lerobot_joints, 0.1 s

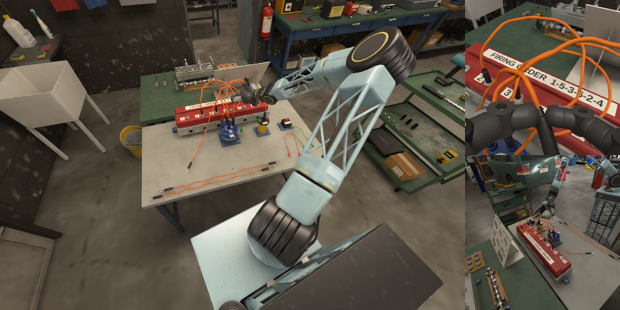R joints 67 54 47 106 -84 -17 115, 829 -269 303, 83 29 -48, 32 -95 -3, 5, tips 0 -16 158, 30 94 177, 0 13 159, -30 106 172. Torso joints 632. Base. Camera 5 169 974, 53 -27 -81, -45 -89 0
{"j1.pos": 67.2, "j2.pos": 54.2, "j3.pos": 46.9, "j4.pos": 106.4, "j5.pos": -84.1, "j6.pos": -17.0, "j7.pos": 114.6, "grip.pos": 3, "thumb_x.pos": 0.0, "thumb_y.pos": -15.8, "thumb_z.pos": 158.4, "index_x.pos": 30.3, "index_y.pos": 93.7, "index_z.pos": 177.0, "middle_x.pos": 0.0, "middle_y.pos": 12.6, "middle_z.pos": 159.1, "ring_x.pos": -30.3, "ring_y.pos": 105.6, "ring_z.pos": 171.9, "t1.pos": 632.2, "forward.pos": 0.0, "left.pos": 0.0, "turn_left.pos": 0.0}

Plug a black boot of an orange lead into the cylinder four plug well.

{"j1.pos": 63.3, "j2.pos": 46.3, "j3.pos": 40.4, "j4.pos": 108.6, "j5.pos": -100.6, "j6.pos": -15.7, "j7.pos": 136.0, "grip.pos": 0, "thumb_x.pos": 0.0, "thumb_y.pos": 4.1, "thumb_z.pos": 144.4, "index_x.pos": 30.3, "index_y.pos": 94.6, "index_z.pos": 176.0, "middle_x.pos": 0.0, "middle_y.pos": -16.9, "middle_z.pos": 138.1, "ring_x.pos": -30.3, "ring_y.pos": 106.8, "ring_z.pos": 170.7, "t1.pos": 632.0, "forward.pos": 0.0, "left.pos": 0.0, "turn_left.pos": 0.0}
